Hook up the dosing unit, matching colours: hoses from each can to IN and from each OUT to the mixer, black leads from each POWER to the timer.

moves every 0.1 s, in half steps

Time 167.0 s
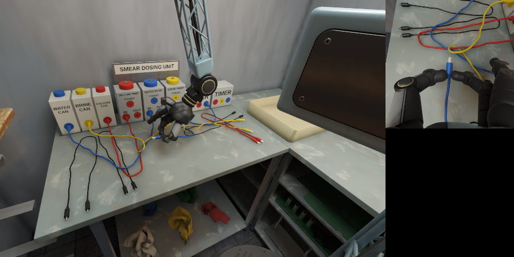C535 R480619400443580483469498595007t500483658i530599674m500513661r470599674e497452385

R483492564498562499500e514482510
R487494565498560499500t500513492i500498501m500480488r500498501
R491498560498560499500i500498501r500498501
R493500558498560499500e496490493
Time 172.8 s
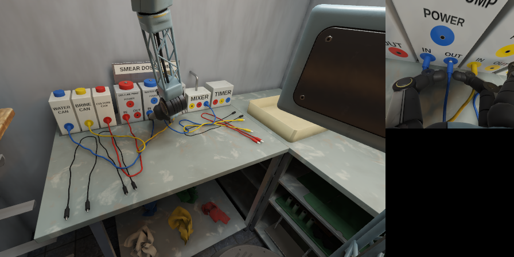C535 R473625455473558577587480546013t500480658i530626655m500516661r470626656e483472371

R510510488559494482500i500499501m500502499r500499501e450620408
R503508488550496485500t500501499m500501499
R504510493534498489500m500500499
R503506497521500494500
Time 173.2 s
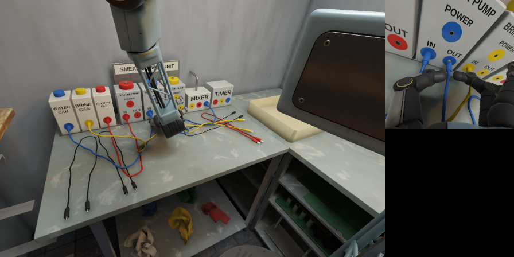C535 R474626453474535590582459540012t500482657i530625656m500517660r470625656e475491356

R503506497509500496500t500499501
Ri500500501
hold
Rt500500501m500499500
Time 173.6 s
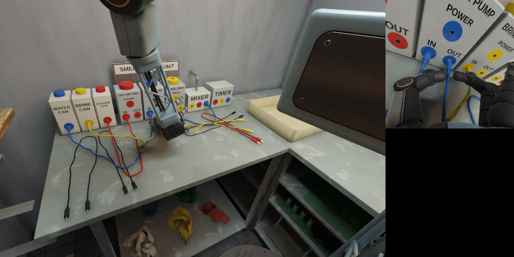C535 R474626453474533591582458539012t500482657i530625656m500517660r470625657e475493355

Rt500504501m500495500
hold
Rt500504500m500495500
Rt500504500m500495500
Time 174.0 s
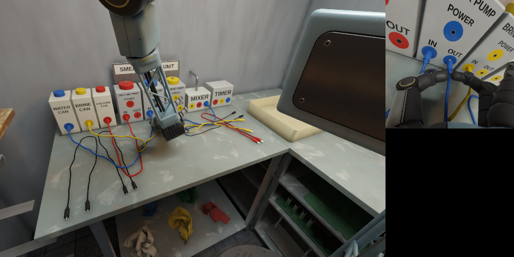C535 R474626453474533591582458539003t500486658i530625657m500512660r470625657e475494355

Rt500504500m500495500
Rt500504500m500495500
Rt500505499m500494499
Rt500504497i500498502m500493496r500498502
R497500510i500497503r500496504
R494500519t500504497m500493496r500495504
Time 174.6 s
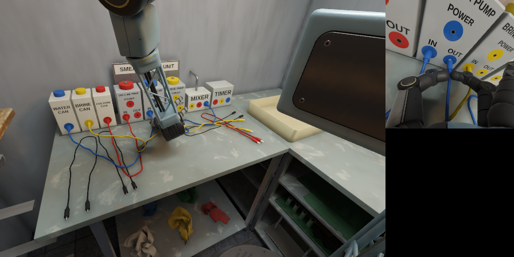C535 R474626453474533591582458539001t500487658i530624658m500511661r470624658e475494355

R491498524m500492496r500497503
R490496528t500505498i500498502m500491496
R489496530t500506498m500490496r500497502
R490496528i500498502r500498502
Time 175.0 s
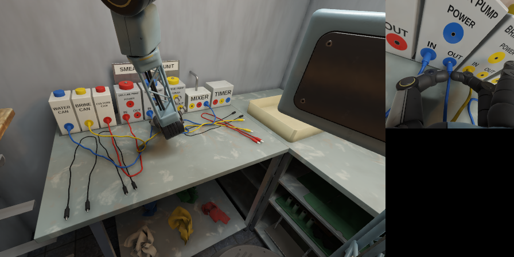C535 R473626454473534590581458540002t500486657i530621660m500511660r470620661e476493356

R490498528t500507497m500489495r500498501
Rt500508497i500498501m500488495r500497502
R494500519
R499500512t500509497m500486494r500497502
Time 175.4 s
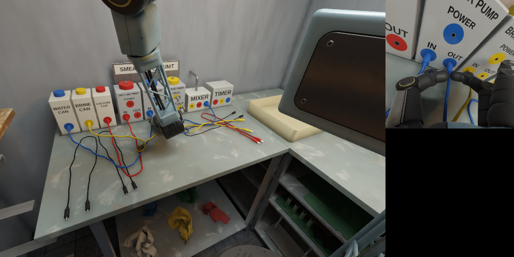C535 R473625455473534590581458540002t500486657i530616665m500512660r470616664e476493356

R499500510
Rt500510496i500504497m500485493r500497502
hold
Rt500511495i500504497m500484491r500498502
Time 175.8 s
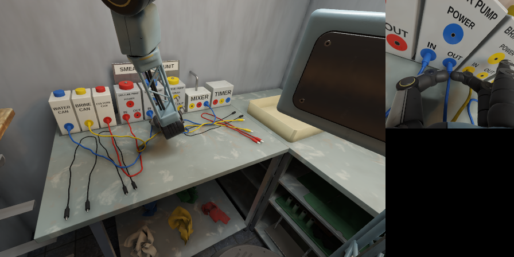C535 R473625455473533590581458540002t500486658i530616665m500511660r470614665e475493356

hold
R494500519m500482490r500498501
R488498526t500512494r500498501
R488500528i500499501m500481489r500498501
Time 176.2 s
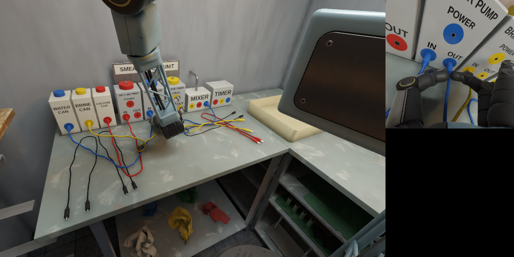C535 R472625455473534590581457540002t500486658i530618663m500511660r470611667e476493356

R490504528e503510503
R495504524t500513493m500479488r500498501
R497504526
R496502528
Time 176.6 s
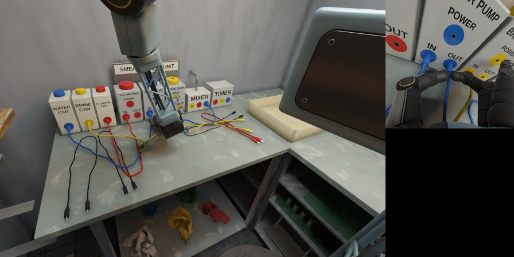C535 R472625455473534590581458540002t500486657i530617664m500511660r470609668e476494356

R494498527t500515492i500499501m500478487r500499501
hold
R493500525i500498501m500476486r500498501
R497502518
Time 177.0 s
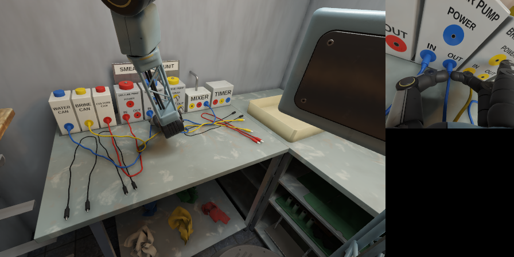C535 R472625456473534590581458540002t500486657i530615665m500511660r470608669e476493356

R502502509t500516491m500475485r500498501
R502502507
R502502507t500517490i500504497m500474483r500499501
hold
Rt500518489m500473481r500498501
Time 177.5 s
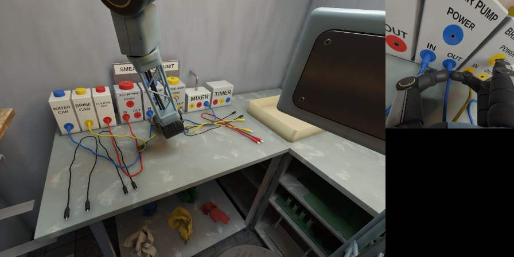C535 R472625455473533590581458540002t500486658i530609669m500510661r470606670e475493356

Rt500519488i500505496r500498501
R502502507t500515491i500505496m500478485r500502499
R503504505t500505496m500492493r500511493
R503504503t500497499i500513490m500504498r500518487
Rt500495499i500512491m500507499r500516488
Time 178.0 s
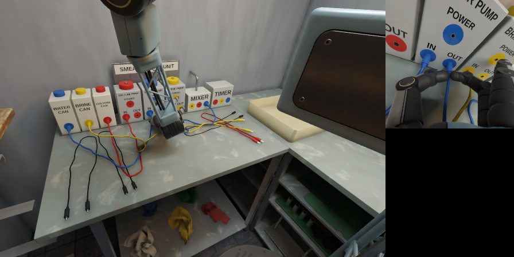C535 R472625455473533590581458540003t500485658i530614666m500511659r470617663e475493356

R504504499t500494500m500508500
R505504491t500495500i500505495m500505501
R503506488t500496500i500505496
R503506490t500496500r500501499
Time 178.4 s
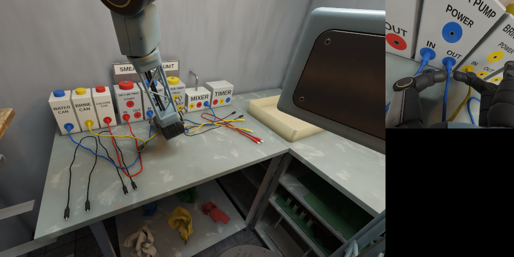C535 R473626454474533591582458539013t500481657i530623659m500517660r470624657e475493355

Rt500496501
hold
Rt500497502
hold
Rt500499501m500499500
Rt500504500m500496500
Rt500505500m500495500
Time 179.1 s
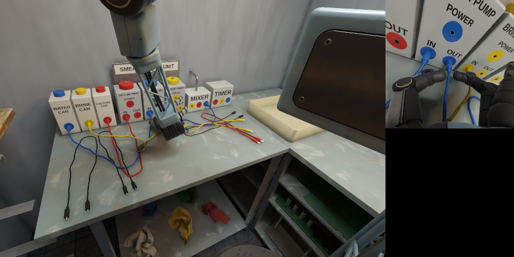C535 R474626454474533591582458539013t500481658i530625657m500516660r470625657e475494355

Rt500505500m500495500
Rt500504500m500495500
Rt500503500m500495500
Rt500504500m500495500
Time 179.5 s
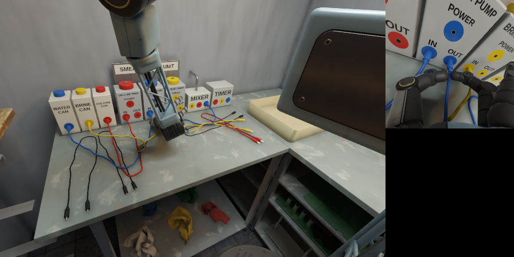C535 R473626453474533591582458539003t500485658i530625657m500511660r470625657e475494355

Rt500504500m500495500
Rt500505499m500499499
Rt500507495i500498502m500487492r500498502
Rt500516489i500494505m500474481r500494505
Rt500523482i500493506m500463469r500493506
Rt500522483i500493506m500465470r500492506
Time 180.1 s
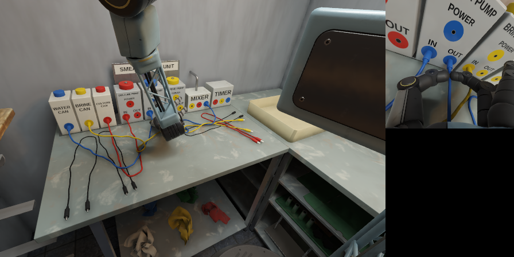C535 R473626453474533591582458539000t500487657i530620661m500509660r470620661e475494355

R498500508t500522483i500492506m500464470r500492506
R496498515t500523483i500492506r500492506
R494496521i500492506r500492505
R490494528t500522484i500492505r500492505
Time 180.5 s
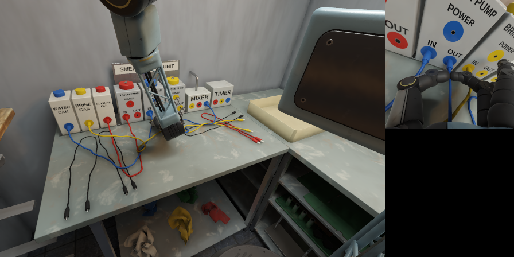C535 R473626454474533591582458539000t500488657i530612668m500510659r470611668e475494355

R487496532r500492505
R485496535i500497502r500492505
R485496535i500496502m500464472r500492505
Ri500496502r500492504
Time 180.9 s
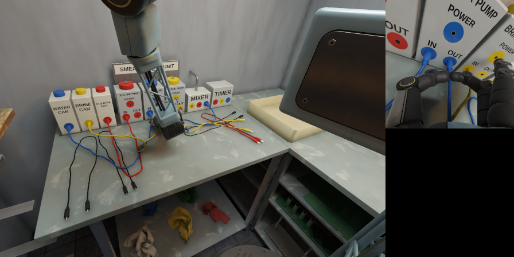C535 R473626454474534590581457540000t500487655i530606671m500509658r470603673e476494356

R490496528i500497501
R494498521i500497501m500465473
R494498519i500496502r500498501
Ri500495502m500465473
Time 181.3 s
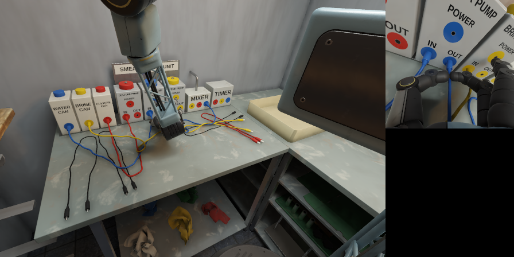C535 R473626454473533590581457540000t500487656i530600674m500509658r470596676e475494356

Ri500495502
Rr500499500
Ri500498501
R496498515t500518489i500504498m500471479r500505497e500502500
R500498508t500505497i500516491m500489493r500519490e499500498
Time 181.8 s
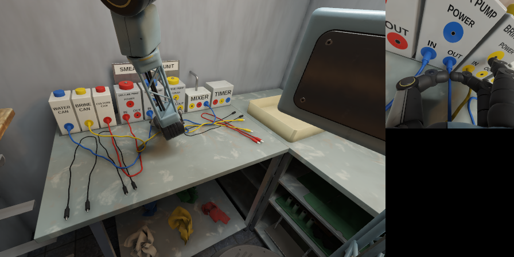C535 R473626454474533591581458539000t500487656i530596676m500509658r470595676e475494355

R500498506t500494501i500527483m500507500r500520489e500498500
Rt500491501i500523484m500511501r500521487
Rt500491502i500515489m500513502r500514489
R499496502t500492502m500508502r500510491
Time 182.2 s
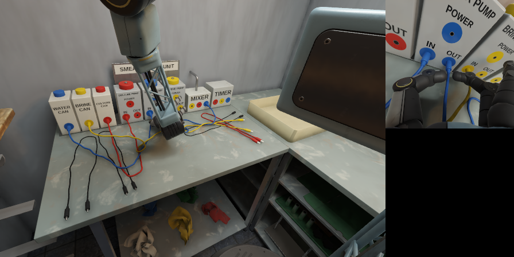C535 R473625454474533591582458539010t500482656i530620661m500516659r470617664e475493355

R501486490498500499500t500493502m500502501r500506495
R506474479497498497500
R521464473488492492500
R539456474479484487500
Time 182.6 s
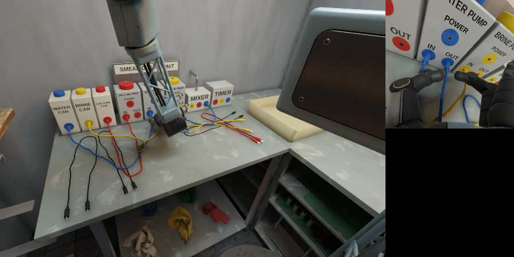C535 R475620451472538588579457543022t500475658i530625657m500520660r470625657e474486355

R558460480473478484500t500502500
R570470483468474480500t500503500e524416545
R573482484466472475500t500504500
R579488488466472473500
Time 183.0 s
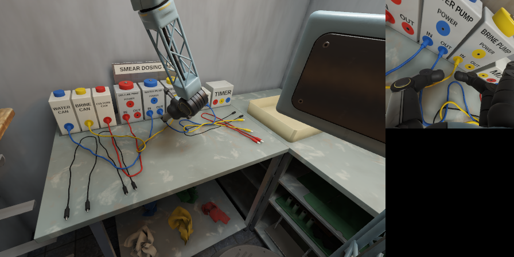C535 R488614446465560572563458565020t500477658i530624657m500520660r470625657e479467363

R580494490469470472500
R584498491469468470500e555440568
R588500492470466466500e555444562
R594498492473462465500e557452561
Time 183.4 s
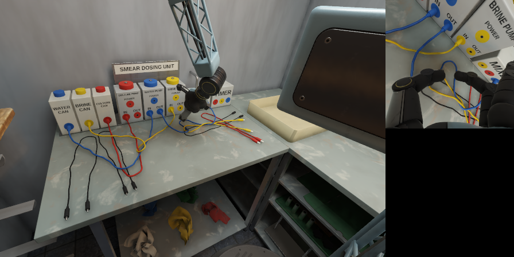C535 R506614443467581549537463586018t500478658i530624657m500520660r470625657e489454377

R602502492475460465500e555462556
R609502490480458467500e550476550
R614504489484456470500e547490547
R618504489486454475500e540504543
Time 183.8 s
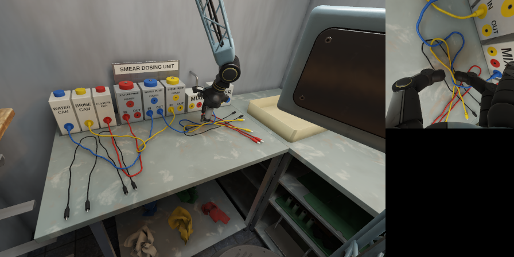C535 R529615441476593527500472596018t500478658i530624657m500520660r470625657e499450387

R622506488489454480500
R623506486491454489500
R623506486490452497500e556538558
R624506488491452504500e567544563
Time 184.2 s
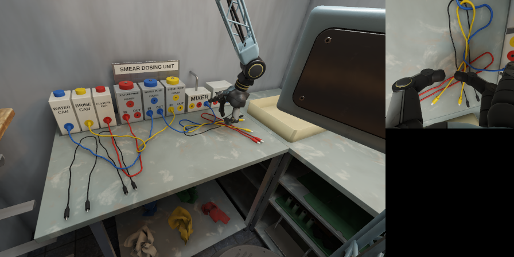C535 R552616438478596515468479592018t500478658i530624657m500520660r470625657e509456398

R622506488490454507500e582546568
R622506490486456513500e600548573
R620508489483462514500e605552568
R614514489486472513500e596554555
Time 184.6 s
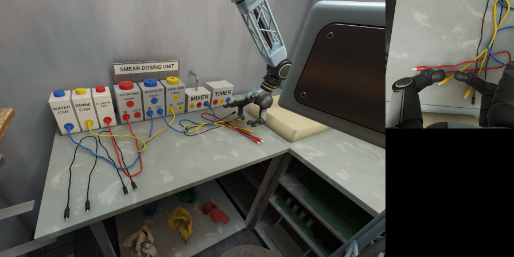C535 R581617435469595494437483576018t500478658i530624657m500520660r470625657e529466413

R597518489489482509500e582548541
R569518493494490505500e561536528
R541516495498496501500
R519512499
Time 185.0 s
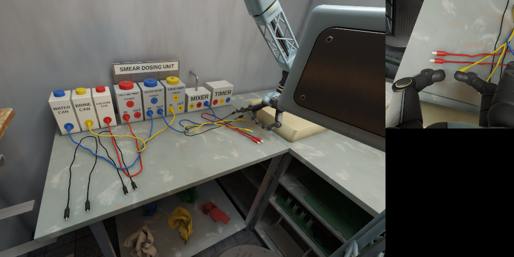C535 R597621433465593486430484570018t500478658i530624657m500520660r470625657e543474419

R507510498
hold
hold
hold
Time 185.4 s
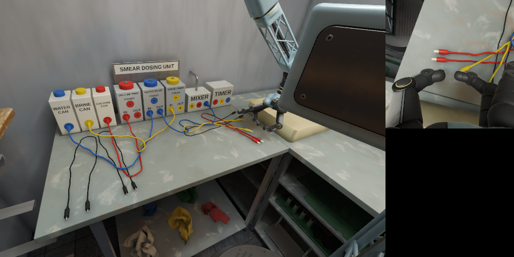C535 R598622432465593486430484570018t500478658i530624657m500520660r470625657e544475420

R477510506505504497500
R452520513508506494500
R434526518510508493500
R432528520513510491500
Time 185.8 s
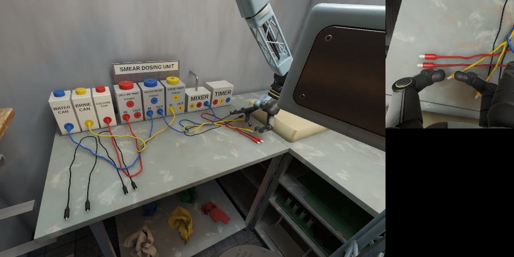C535 R588627436469595494433483573018t500478658i530624657m500520660r470625657e537475417

R439530516512508493500
R451530511510506495500
R467528505
R483524501502502499500e484522491
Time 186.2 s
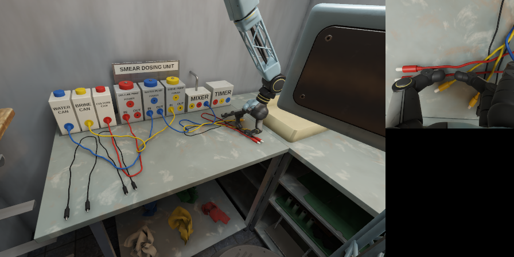C535 R579632438472596500435481574018t500478658i530624657m500520660r470625657e529476413

R494520500e493520496
R499516498
R501512498
R497510497t500499500
